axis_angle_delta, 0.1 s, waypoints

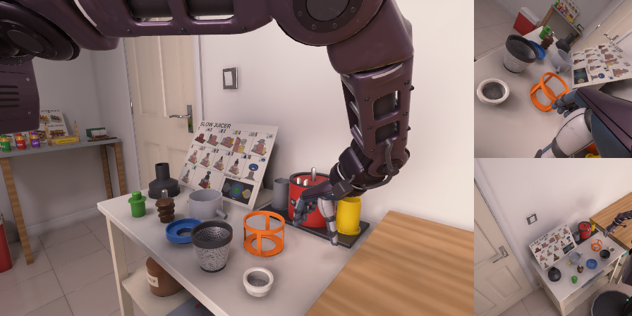R 280 -497 108, 1 0 -100, 66 75 0, 76, tips 12 -5 105, 18 84 106, 4 84 105, -10 84 102, -23 83 89. Base. Camera -184 -457 367, 94 24 -24, 24 -97 -2

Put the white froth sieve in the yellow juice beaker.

position: -2.1 2.6 -0.8; rotation: 0.01 0.04 1.00 12.7; gripper: 7.6; index: 0.0 0.0 0.0; middle: 0.0 0.0 0.0; ring: 0.0 0.0 0.0; little: 0.0 0.1 -0.1
base: 0.0 0.0 0.0
